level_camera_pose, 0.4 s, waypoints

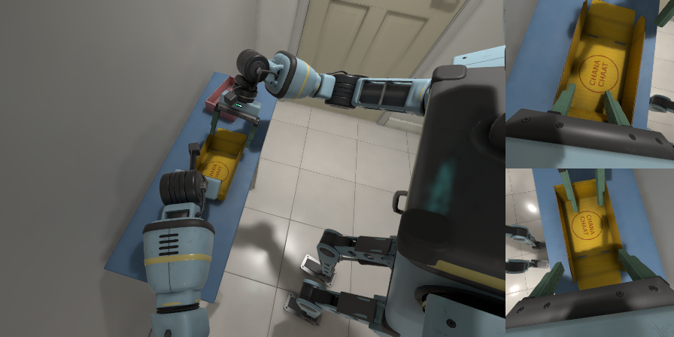R -28 568 456, -26 87 -43, -95 -15 28, 100. L -93 614 326, 9 84 53, 97 5 -24, 52. Base. Camera 635, 6 85 52, 100 -7 0
R493642364474587457405485528100 L477654332509584553597505476052 B500500500

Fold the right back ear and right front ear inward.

R489647366473587458405484528100 L476658331517578561597500474052 B499500500
